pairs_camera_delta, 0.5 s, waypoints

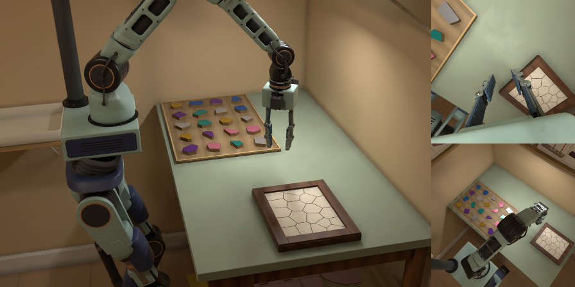R 195 -7 1649, 3 88 47, 93 14 -33, 46. Base. Camera 907, -3 -88 -47

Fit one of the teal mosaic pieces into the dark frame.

position x=-76 y=-33 z=+144 rotation rx=-1.4 ry=-28.7 rz=-15.0 | base forward=+0 left=+0 turn_left=+0.0
